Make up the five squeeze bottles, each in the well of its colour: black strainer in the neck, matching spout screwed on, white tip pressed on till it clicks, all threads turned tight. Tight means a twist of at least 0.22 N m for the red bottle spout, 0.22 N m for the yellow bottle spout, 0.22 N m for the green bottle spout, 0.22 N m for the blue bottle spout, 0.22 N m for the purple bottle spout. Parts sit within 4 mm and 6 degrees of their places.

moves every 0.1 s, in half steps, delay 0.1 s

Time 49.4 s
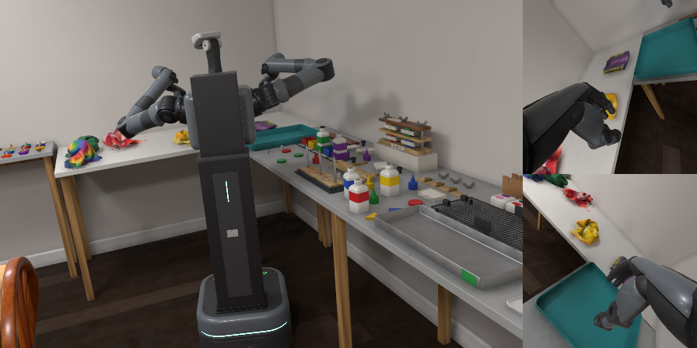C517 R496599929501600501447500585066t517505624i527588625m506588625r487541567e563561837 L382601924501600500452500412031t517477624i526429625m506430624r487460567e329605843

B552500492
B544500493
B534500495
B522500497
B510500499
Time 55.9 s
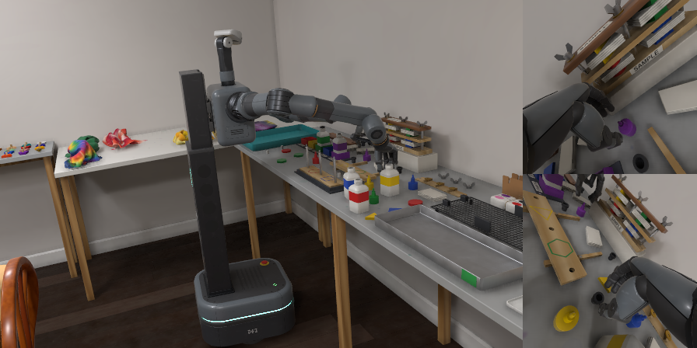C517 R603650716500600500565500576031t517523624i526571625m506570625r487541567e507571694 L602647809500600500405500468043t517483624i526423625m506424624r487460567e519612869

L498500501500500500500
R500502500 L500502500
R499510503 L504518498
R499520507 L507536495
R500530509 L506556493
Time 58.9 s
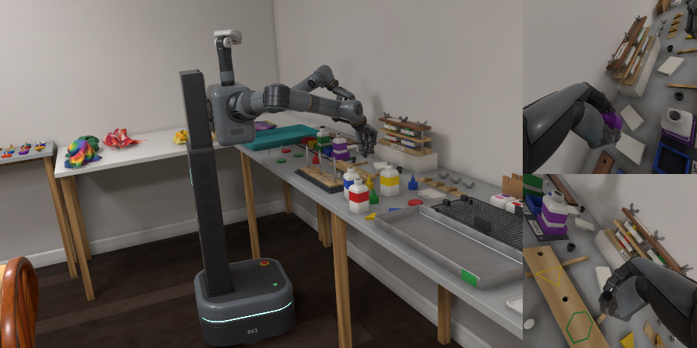C517 R592639761500600499572501569016t516527624i525562625m506559625r487542557e505567694 L589616851501600500406500533028t517476623i526431625m506431624r487458557e504606912

R472468626502508499500e544506522 L489466540498518501500
R472468626500508500500e556518528 L493478525501510502500
R472468626500510500500e567526539 L497488512501504502500
R472468626502510499500e571522548
R472468626502508499500e574518560
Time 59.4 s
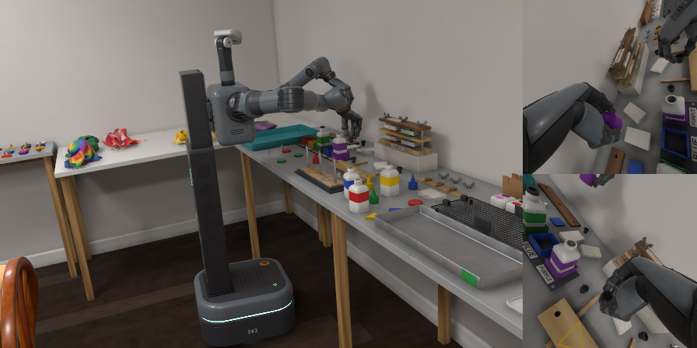C517 R584630795501600499578500563016t516527624i525562625m506559625r486543556e518571701 L586609859500600500410500545028t517476623i526431625m506431624r487458557e500602917

R471470619500508500500e573518568
R476476604500508500500e563510571
R480488585502506499500 Le499496503
R486498558502504499500
R491500534
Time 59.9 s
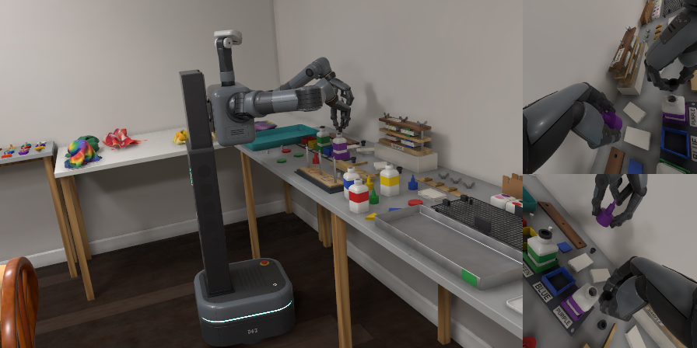C517 R577625824501600499582499557016t516528624i525562625m506559625r486543556e537574720 L586609859500600500410500544028t517476623i526431625m506431624r487458557e500602918

R495502513
R499500503500500500500
R500500500
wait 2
R502504506503500501500 L500500500
R502510510505502502500
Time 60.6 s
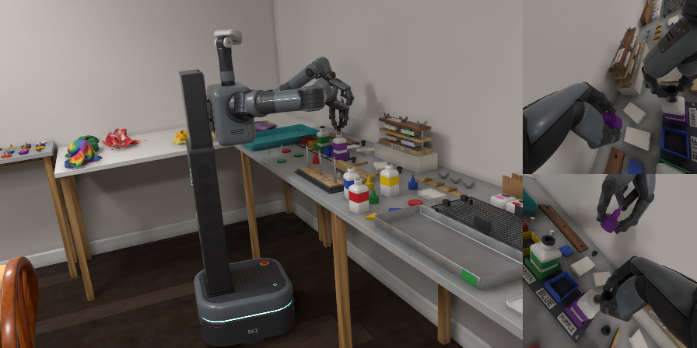C517 R577625826501600500582499557016t516527624i525562625m506559625r486543556e538575722 L586609859500600500410500544028t517476623i526431625m506431624r487458557e500602918

R501518508
R501522502t503512498i499491497m500496499
R499524498
R499522498
R500518500
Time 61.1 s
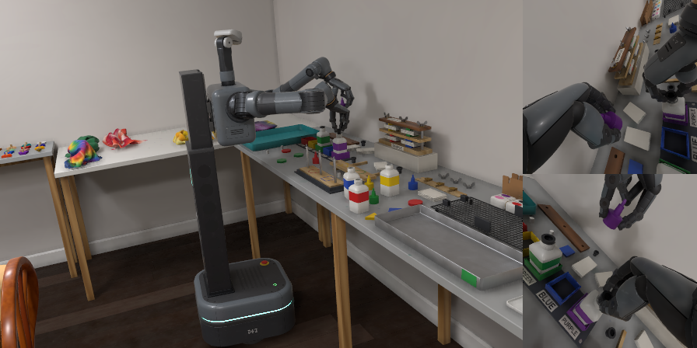C517 R577630827500600502583499556017t517527624i525561625m506559625r486543556e538578723 L586609859500600500410500544028t517476623i526431625m506431624r487458557e500602918

R500514500
hold
R498506501
hold
hold
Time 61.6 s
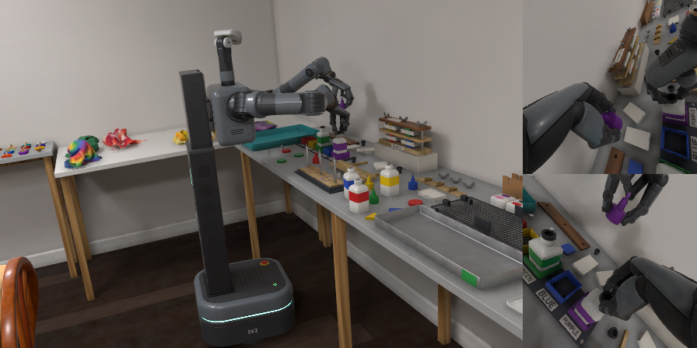C517 R577632827501600502583498556016t517527624i525561625m506558624r486543556e538579723 L586609859500600500410500544028t517476623i526431625m506431624r487458557e500602918

R497494499
R497482499t501513496m500498499
R499472498498500501500
R498468496t500510498i500494498m500499500
R498474494497500499500m500498499
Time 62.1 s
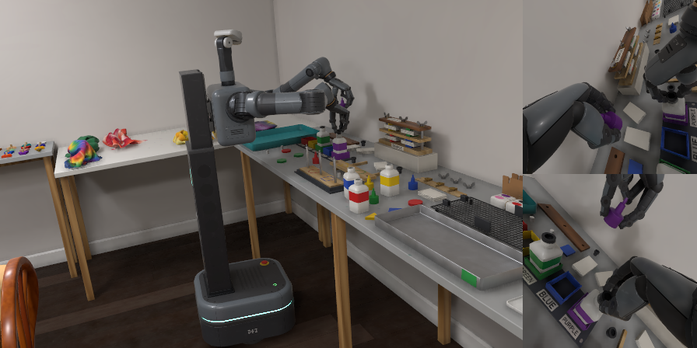C517 R577628827500600501583499556017t517527624i525561625m506559625r486543556e538577723 L586609859500600500410500544028t517476623i526431625m506431624r487458557e500602918

R497482493497500497500 Lt500489497m500504499r500499500
R498490494t502510498r500499501
hold
R500500500
hold
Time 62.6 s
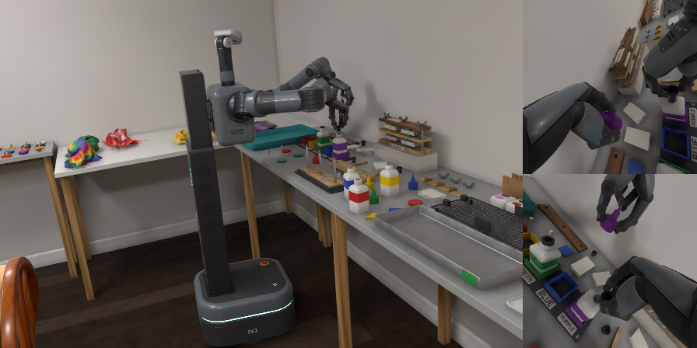C517 R577625826501600500583499556017t516527624i525562625m506559625r486543557e538576722 L586609859500600500410500544028t516475623i526431625m506430625r486457557e500602918

R501502502
R502504506503500503500
R504510509504500505500
R503516507504500505500
R501522502
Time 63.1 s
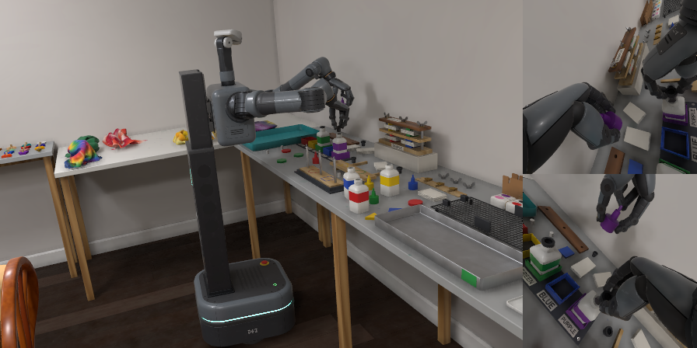C517 R577626827500600501583500556017t517527624i525562625m506559625r486542557e538576723 L586609859500600500410500544028t516475623i526431625m506430625r486457557e500602918

R500524500
R498522501
R498518501 Lt502490499
R500514500
hold
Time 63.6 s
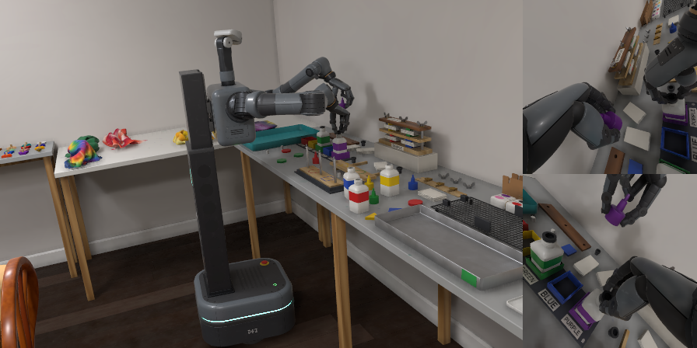C517 R577632827498600502583500556017t517527624i525562625m506559625r487542557e538580723 L586609859500600500410500544028t516475623i526431625m506430625r486457557e500602918

R499506498
Rt501512497i499493497
Rt501513497i499492497
R499504498t501510498i500494498
Rt501503499i500498500m500499500
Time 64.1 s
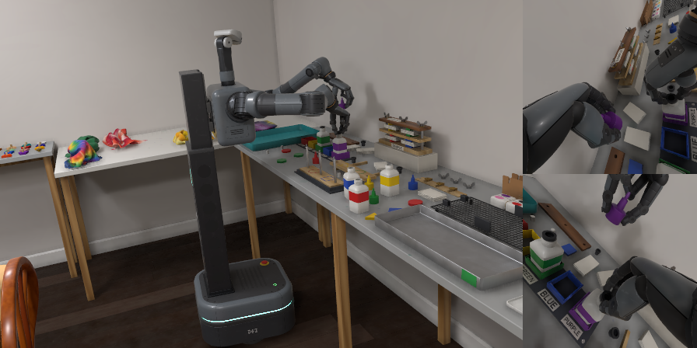C517 R577632827499600502583500556017t516527624i525561625m506559624r487542557e538580723 L586609859500600500410500544028t517475624i526431625m506430625r486457557e500602918

R499502498t500499500i500501500m500501500
R499504498t500498500i500501500
Rt500498500i500502500m500502500
R500494500t500498500i500503500m500503500
R501484497t500498500m500504501
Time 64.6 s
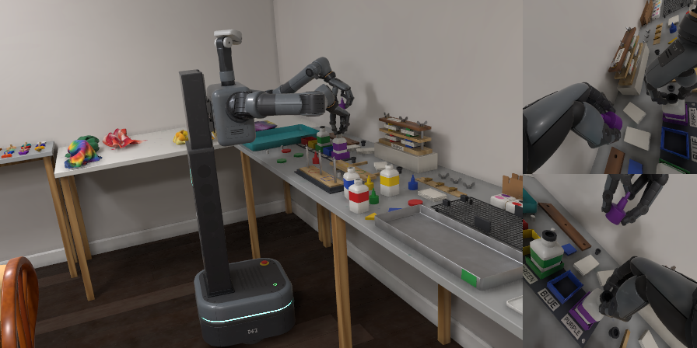C517 R577632827499600502583500556020t516525624i525563625m506560624r486542557e538580723 L586609859500600500410500544028t517475624i526431625m506430625r486457557e500602918

R505476487500504500500t500494500i501508500m500511501r500499504
R508474473500508500500t500490500i501512500m500515501r500499505 L499500498
R513474455499512498500t500486499i502516500m500518500r500499505e480476474 L494506487500498500500
R518480436498516501500t500484499i502517500m500518500r500499505e471474464 L490514472500494500500
R525490411498524501500t500490500r500499505e460482448 L482528449500486500500
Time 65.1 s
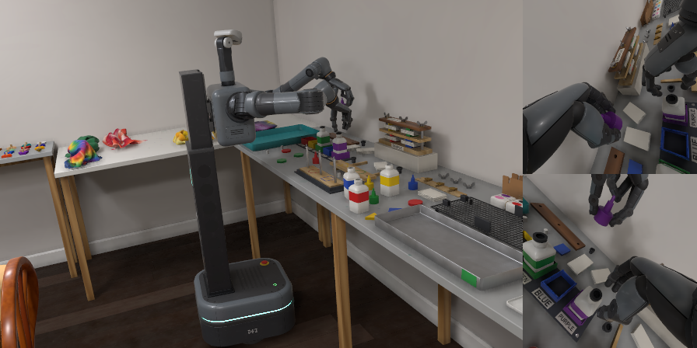C517 R579627822499600502586500552044t516515624i526576625m506576625r487541561e536576719 L586610858500600500410500544028t517475624i526431625m506430625r486457557e500603917

R528498390500532500500t500495500e448484440 L476538425500482500500
R527504377500534500500e440482441 L470546411502478499500
R524504374498534501500e434480444 L468548407502478499500
R522502375498536501500e432476449 L473540422500482500500
R517504373498536501500e432476458 L478534440498486501500
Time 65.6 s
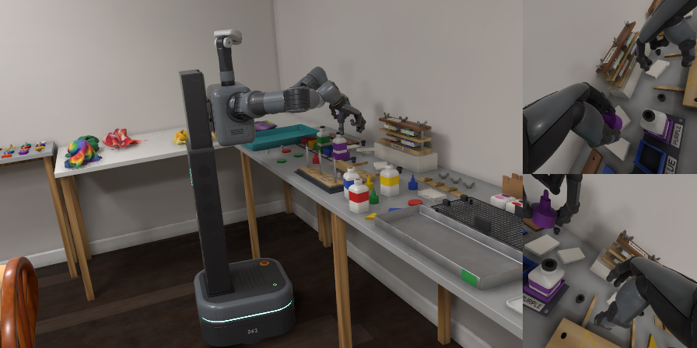C517 R586626793499600502596500526066t516505624i527588625m506588625r487540566e521571704 L580620839500600500404500528028t517475624i526431625m506430625r486457557e504608911

R512502373498536501500e432476464 L484522459500490500500
R508502372498536501500e433474470 L491512474500494500500
R504502374498536501500 L497504488
R502502373497538499500 L498504496
R497502373497538499500
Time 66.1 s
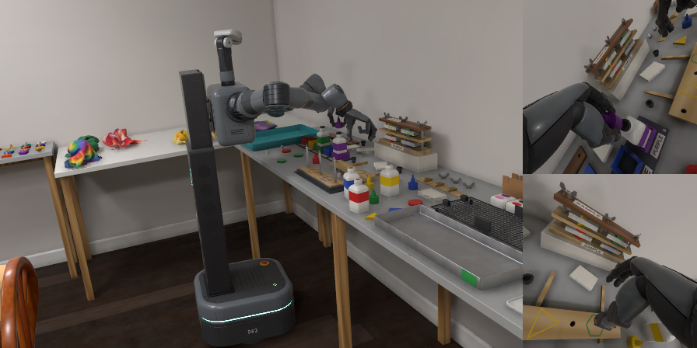C517 R589627758499600502600501493066t516505624i527588625m506588625r487540566e503564694 L576625828500600500402500520028t517475624i526431625m506430625r486457557e506611905

R493502372498536501500
R486504373498536501500
R482504373498536501500 L500500500500498500500
R478502374498536501500
R476502373498538501500
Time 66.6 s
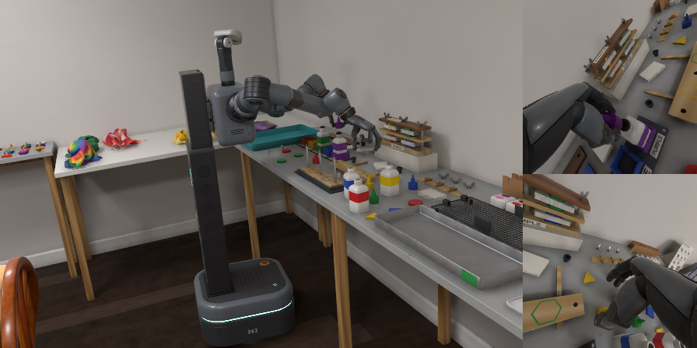C517 R587627724500600501592501460066t516505624i527588625m506588625r487540566e486557691 L576625828499600500402500520028t517475624i526431625m506430625r486457557e506611905

R472502375497538499500e455486502
R466502377497536499500e460490502
R462502377498536501500
R458502379498536501500
R455502382500534500500
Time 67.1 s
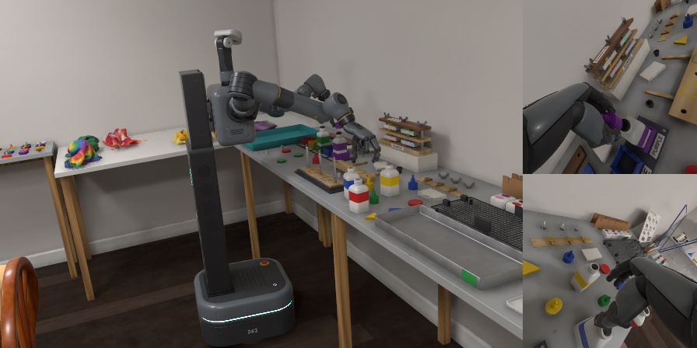C517 R578628687500600500570500429066t516505624i527588625m506588625r487540566e473552692 L576625828499600500402500520028t517475624i526431625m506430625r486457557e506611905

R456502388499532498500
R458506403498528501500
R465508424498524501500
R475510448498516501500
R485508470498510501500
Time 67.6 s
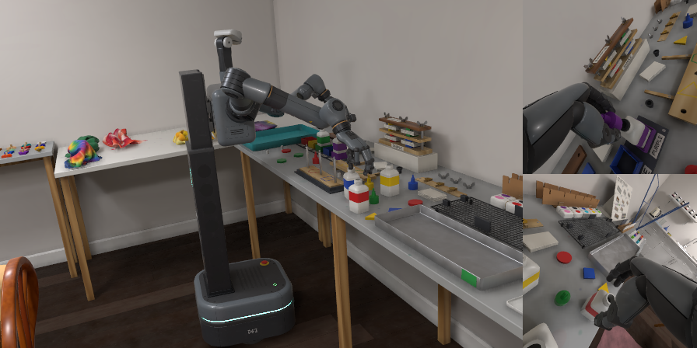C517 R568629663500600500551500414066t516505624i527588625m506588625r487540566e470550693 L576625828500600500402500520028t517475624i526431625m506430625r486457557e506611905

R494504487
hold
hold
R498500501
R498504501 Lt502487497i499507498
R501518502 L498504496t502484496i499509498m500506499
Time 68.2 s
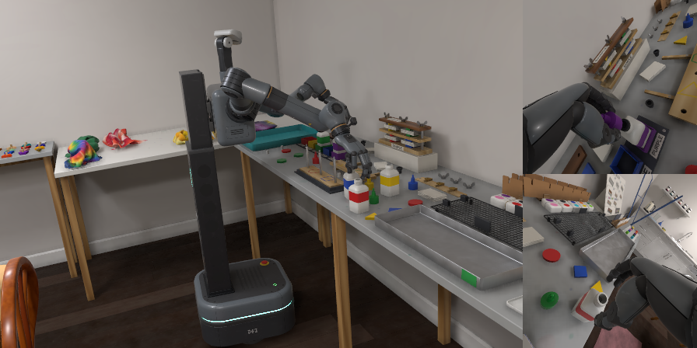C517 R566631659500600499547499412066t516505624i527588625m506588625r487540566e470550693 L576625828499600500402500520028t517475624i526431625m506430625r486457557e506611905

R503536503 L496508491
R503556503502502499500 L496512486500502500500t502483495i499510497m500508498
R503564501t500502500i500498500m500497500 L497512488
R500552500t500505500i500496500m500495500 L497516493
R500534500m500495500 L497520497
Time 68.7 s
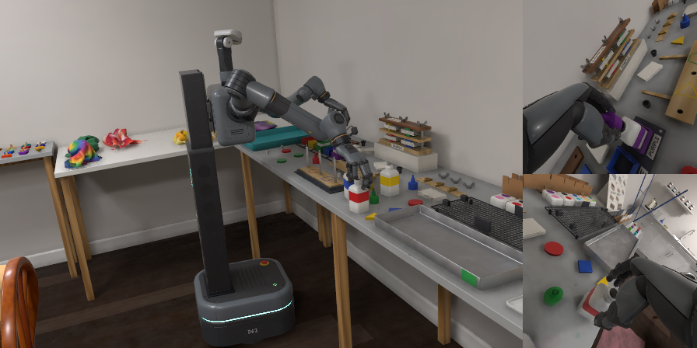C517 R567641659500600500546500411065t516506624i527587625m506587625r487540566e474552692 L575627826500600500402500520027t517475623i526431625m506431625r486457557e507612904

R498516501t500504500i500496500m500495500 L498516501
Rt500504500i500496500m500495500 L501510502
Rt500504500i500496500m500495500
Rt500504500i500495500m500495500
Rt500504500i500495500m500495500
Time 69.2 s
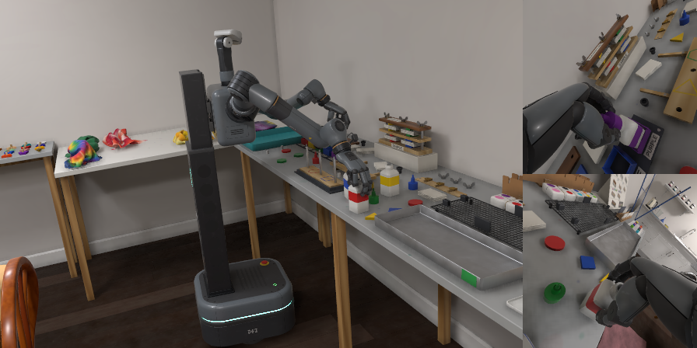C517 R567646659500600500546500411052t516512624i527581625m506580625r487540566e476553692 L575631826500600500402500520027t517475623i526431624m506431625r486457557e506614904

Rt500499500i500495500m500500499
Rt500502500i500499500m500499500
Rt501509499i500497499m500496499r500500499
Rt501516498i500495499m500493498r500500497
Rt501517498i499493499m500492498
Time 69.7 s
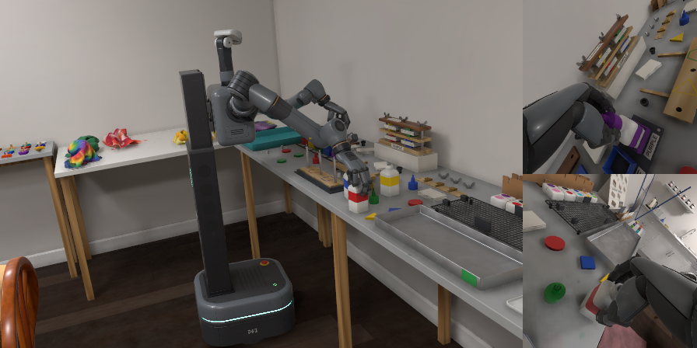C517 R567646659500600500546500411049t516512624i526578625m506578625r487540566e476553692 L575631826500600500402500520027t517475623i526431624m506431625r486457557e506614904

Rt501517498i499491499m500491498r500500497
Rr500500497
R501498502m500491498 L500502500
R501484508r500500497 L500506500
R503464516500498500500 L498510501
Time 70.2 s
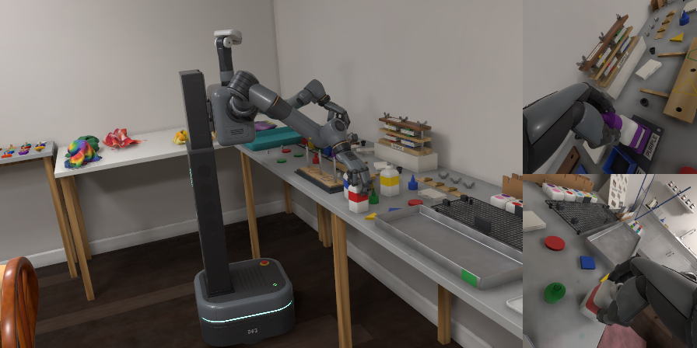C517 R567646659500600500546500411047t516514624i526577625m506577624r487540562e476553692 L575631826500600500402500520027t517475623i526431624m506431625r486457557e506614904

R505434533497494499500r500500497e470490506 L498510501
R509410551498490501500 L498508501502508499500
R512396567500490500500 L498504501502548499500
R512398573500488500500r500501499 L499502503500592500500
R511412570501488502500 L498500505498614501500
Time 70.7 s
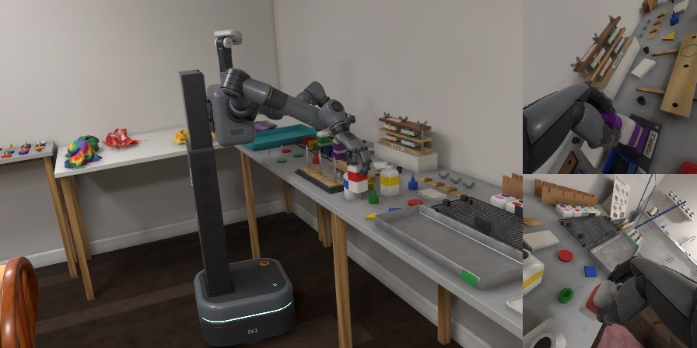C517 R569628670501600499551499414047t516514624i526577625m506576624r487540558e469550694 L575633826500600501406499534027t517475623i526431624m506431625r486457557e504614906

R511428565501490502500 L500500504498620501500
R512454567501490502500r500501499 L502500504498618501500
R514474577500488500500 L501500502498620501500
R515484600500484500500 L501500502498620501500
R516484622500480500500 L501498502498612501500t501487497i499507499m500506498
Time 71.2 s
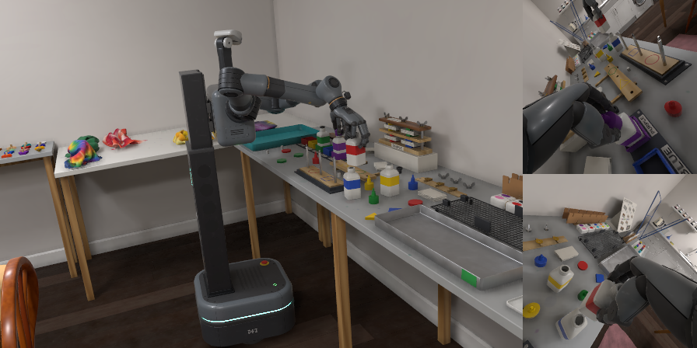C517 R571611689501600499560499420047t516514624i526577625m506576624r487542557e466549694 L575633827501600501484500599027t517475623i526431624m506431625r486457557e508606907

R515484629500478500500 L500498500498570501500t500496499i500502499m500502499
R513486632503478501500 L500498500500526500500t500501500i500499500m500499500
R509484631503478501500 Lt500501500i500499500m500499500
R507482632500480500500 L499496503t500502500i500498500m500498500
R505484633500480500500 L500482500t500502500i500498500m500497500
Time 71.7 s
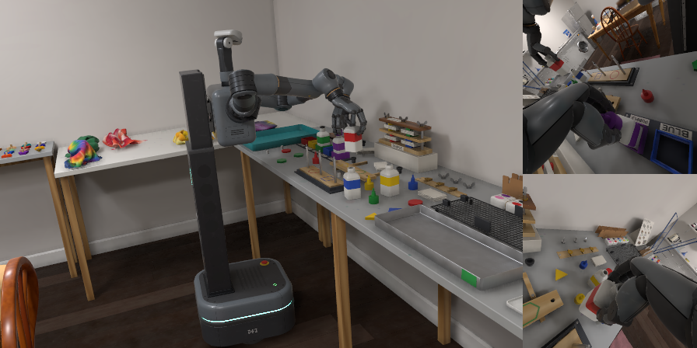C517 R575607722501600499574499433047t516514624i526577625m506576624r487542557e477552692 L575633827500600499537500593031t517477624i526430625m506430625r486457557e515602897

R506486630500478500500 L502464499t500506500i501494500m500494500r500501501
R504486629500478500500 L502446504r500501505
R500484631501478502500e606528524 L498438510500498500500i500497500r500503507
R498484632503478501500e605522537 L498434520500492500500i500499500r500502507
R496482632502478499500e604520549 L498438536500488500500t500496500i500503500m500504500r500501506
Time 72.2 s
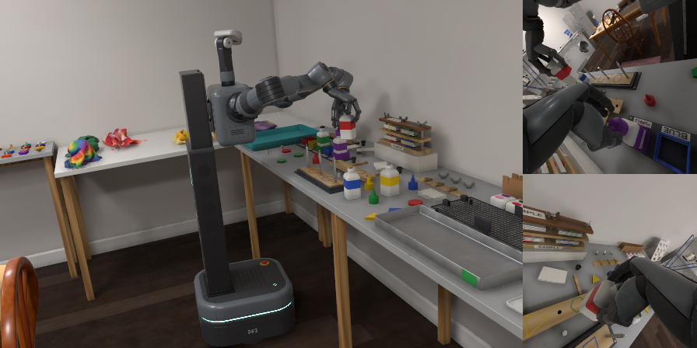C517 R575603757501600499586499449047t516514624i526577625m506576624r487542557e502560695 L575623828501600500536500593042t517482624i526424625m506423625r487459561e516598897

R494484631500478500500e605524561 L496456556500480500500t500494500i500505500m500506500
R492484632500478500500e600516574 L495476574500474500500
R490486633500480500500e592508587 L495490600498466501500t500498500i500501500m500502499
R487486632500480500500 L495496618498458501500t500493499i500503500m500504499r500500499
R485484631502478499500e563484595 L494498627500454500500t500499500i500501500m500502500r500501500
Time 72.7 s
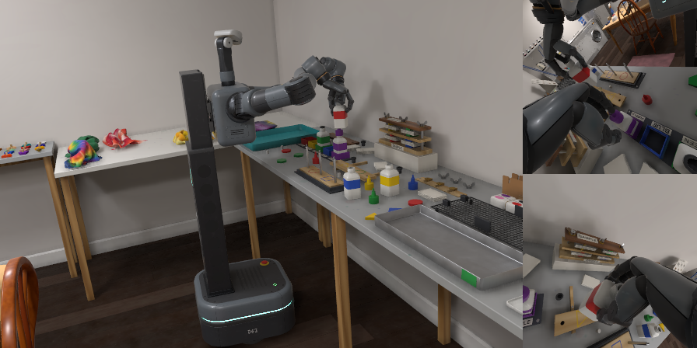C517 R574599792501600499594499466047t516514624i526577625m506576624r487542557e529565713 L575613844501600500516500599032t517477624i526428625m506429625r487460567e509595910

R484484629502478499500e548468595 L494496627501456502500t500494499i500504499m500504499r500500498
R481486628500478500500e535456596 L493494625501456502500t500503500i500500501m500499500r500500501
R481494626500478500500e529466601 L493494625500454500500i500499500m500498500
R479506622502480499500e525488598 L493494625500454500500r500500501
R478520616502480499500e522504595 L493494625500456500500
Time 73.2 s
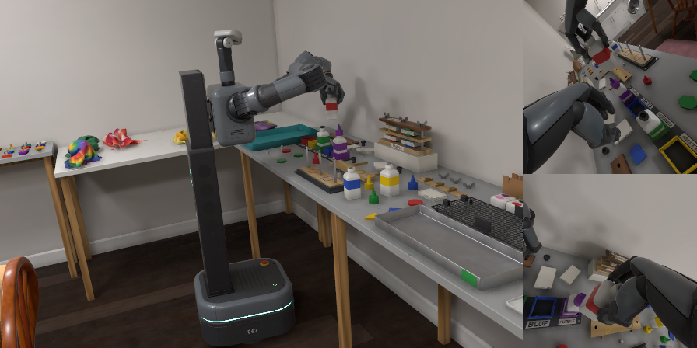C517 R569596830501600498599499487047t516514624i526577625m506576624r487542557e543557745 L573612882501600499469501595030t517476623i526429625m506430624r487460567e486594929

R478530616503480501500e515510596 L495496624500456500500
R476534620503480501500e508512599 L495496624501456502500
R473536623502480499500e501514602 L495494624501456502500
R472538621502478499500e494516601 L493494625502454499500
R470538618502480499500 L493494625502454499500
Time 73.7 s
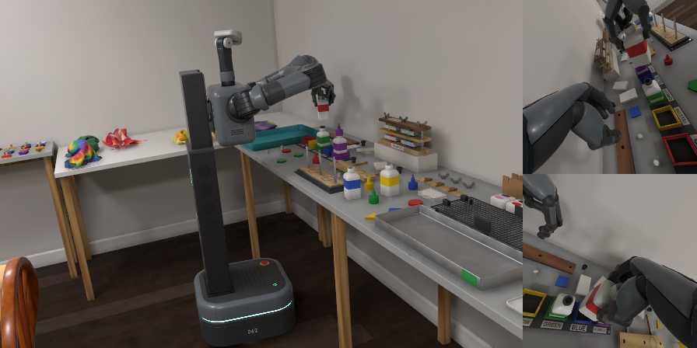C517 R562604862501600498600499506047t516514624i526577625m506576624r487542557e544560773 L571610915500600499433501575031t517477623i526429624m506429624r487460567e472590936

R470540611502480499500 L493494619500458500500
R472556606502482499500 L496494602500464500500
R472572601503482501500e471534584 L496496582502470499500
R471578600503482501500 L499498557502478499500
R471574593504484498500 L497498534501488502500
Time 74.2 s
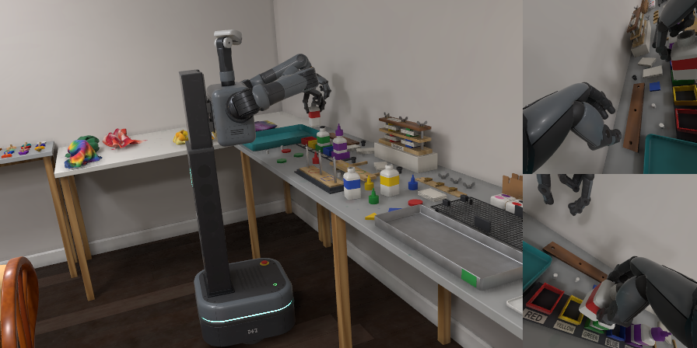C517 R554617889501600498598499521047t516514624i526577625m506576624r487542557e539566793 L570610941501600499413501550031t517477623i526429624m506429624r487460567e467587937

R474564581504486498500 L499498513501494502500
R480552565503488501500
R489536544503492501500e475540533
R493522525e486532519
R498510510502498499500e494518507 L499500498
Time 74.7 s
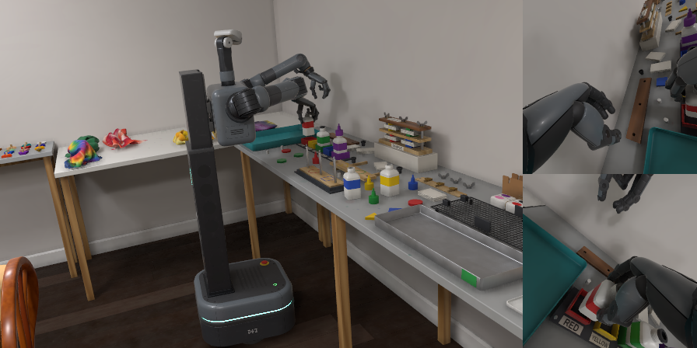C517 R548632909501600499595499533047t516514624i526577625m506576624r487542557e528577810 L570609946500600500410500544031t517477623i526429624m506429624r487460567e467587937

hold
hold
hold
hold
hold
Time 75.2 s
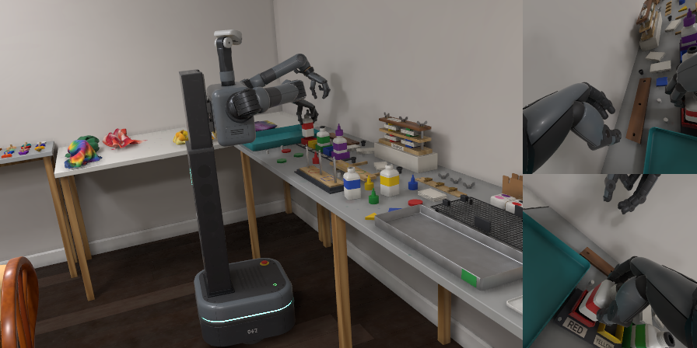C517 R547634910501600499594499533047t516514624i526577625m506576624r487542557e527579810 L570609946500600500410500544031t517477623i526429624m506429624r487460567e467587937

R502500499
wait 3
R502504499500498500500
R504510500501496502500e505492496
R504516500501496502500e504492498
R502522499e500494500
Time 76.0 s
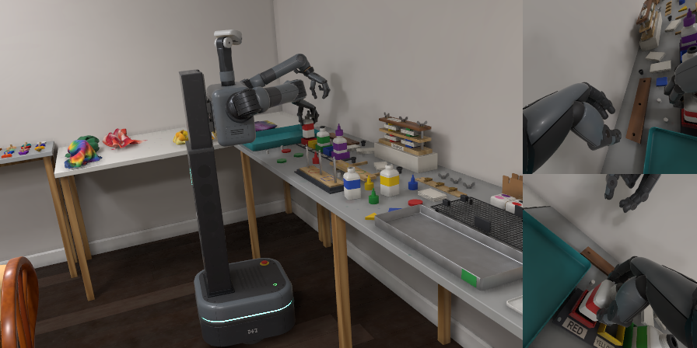C517 R548635910501600500594499535047t516514624i526577625m506576624r487542557e528579810 L570609946500600500410500544031t517477623i526429624m506429624r487460567e467587937

R497532499e497500503
R499538498e498512505
R500534500e497522503
R500526500e498520501
R500514500e498506501
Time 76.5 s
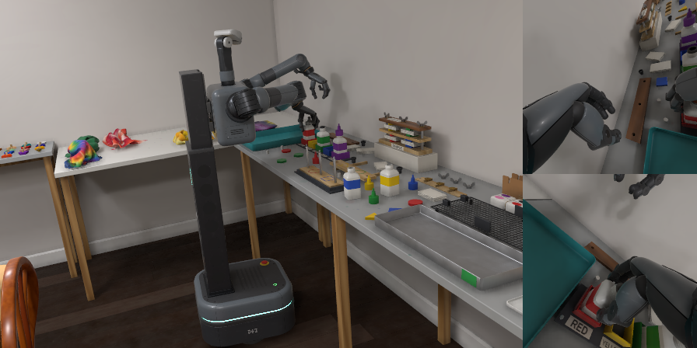C517 R548644910501600500593499536047t516514624i526577625m506576624r487542557e527580811 L570610946500600500410500544031t517477623i526429624m506429624r487460567e467587937

hold
hold
hold
Rt501513499i500494500m500493499r500501500
R499500498t500504500i500498500m500498500r500501500e500490500
Rt500499500i500501500m500501500r500499500
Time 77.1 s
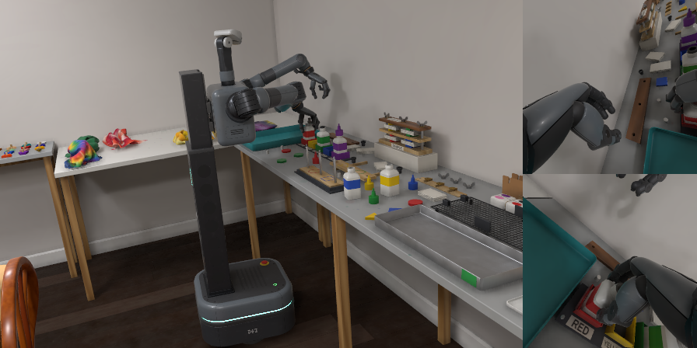C517 R548645910501600500593499536047t516514624i526577625m506577624r487542557e527581811 L570609946500600500410500544031t517477623i526429624m506429624r487460567e467587937

Rt500499500i500501500m500501500r500499500
R500486496t500498500i500502500m500502500e502482499 Le500502500
R504466489500502500500t500498500i500502500m500502500e506464493 L501500497
R510450478500506500500t500495500i501506500m500506500r500500502e513454484 L508504488500498500500e497498499
R515446463500510500500t500493500i501508500m500509500r500499505e522456471 L515514474500496500500
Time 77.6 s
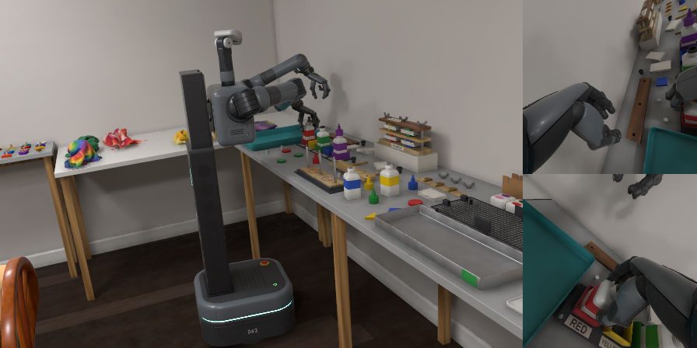C517 R549642909501600500594499535052t516511624i527580625m506579625r487542557e527576810 L570610946500600500410500544031t517477623i526429624m506429624r487460567e467587937

R525454437500516500500t500495500r500498506e536462452 L530528450500490500500
R533464411500520500500r500499506e545464433 L544546426500484500500
R541468393500526500500r500500505e546464419 L554552413502482499500
R542468381500528500500e542464410 L555554406500480500500
R539468378498530501500r500500502 L556556404499480498500
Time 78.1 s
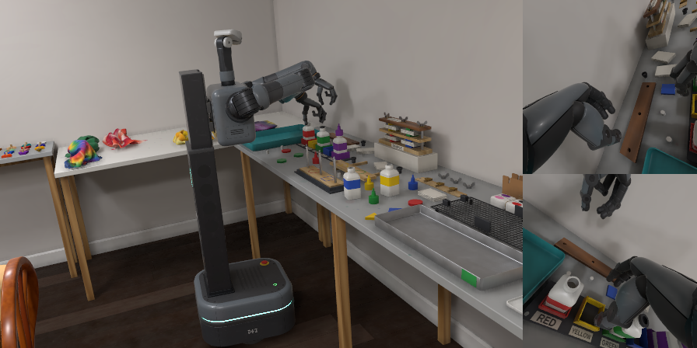C517 R556630891501600500598499520066t516505624i527587625m506588625r487540564e537565796 L579618931500600500406500534031t517477623i526429624m506429624r487460567e470590936

R538466377498530501500r500500501 L557556405499480498500
R535466376498530501500 L557558405500480500500i500501500
R533468375498530501500e512474403 L559556405502480499500
R531468375498530501500e502468405 L559556405501480497500
R528466374498530501500e491460408 L557556405499478498500
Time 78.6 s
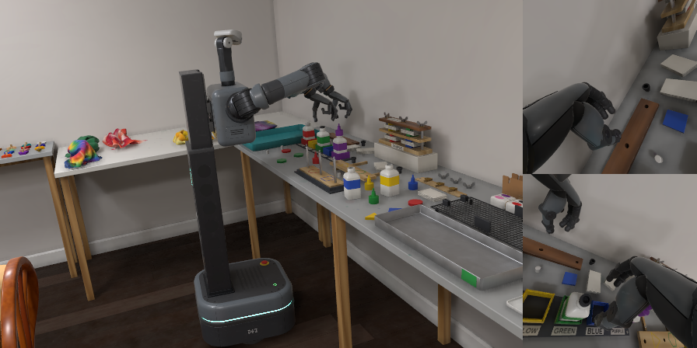C517 R566621855501600500599499490066t516505624i527588625m506588625r487540566e544556764 L596635903500600500401500515031t517477623i526430624m506429624r487460567e487602927

R525472378498530501500e486468408 L554556409500478500500
R522480379498530501500e483480411 L551554412500480500500
R520496376498530501500e481494410 L546546425501484497500
R520510369498532501500e477502407 L537536440501488497500
R517514368498532501500e471506408 L525524461500492500500
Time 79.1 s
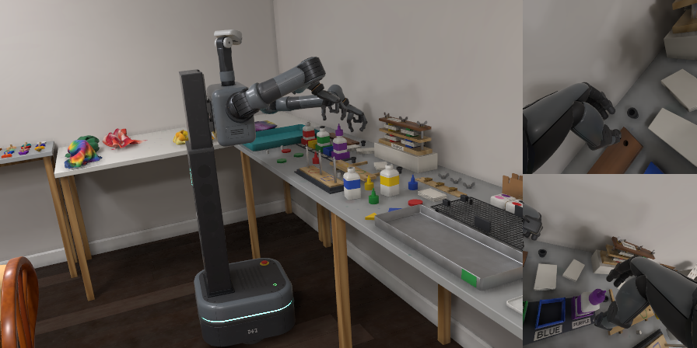C517 R572615826502600500594499466066t516505624i527588625m506588625r487540566e541552744 L608647882500600500400500499031t517477623i526430624m506429624r487460567e500609915

R513514370498532501500e464506411 L514514477500494500500
R509514370498532501500e455506412
R507512370498530501500e450508415 L502502499
R505514371500530500500e443510420
R503514370500532500500
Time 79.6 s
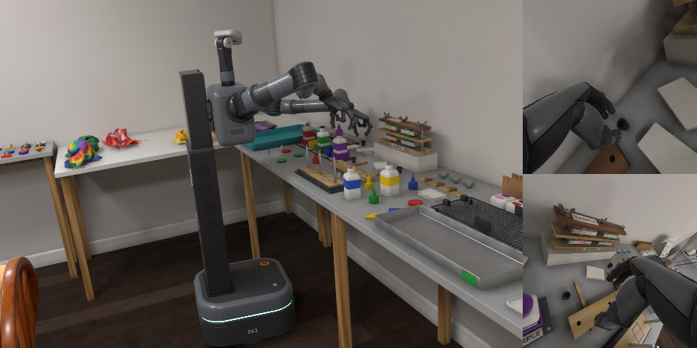C517 R576619791501600500581499441066t516505624i527588625m506588625r487540566e530554720 L612651876500600500400500494031t517477623i526430624m506429624r487460567e504610909

R500514369498532501500
R496514371498530501500
R494514370498530501500
R492512371498530501500
R489512370500532500500
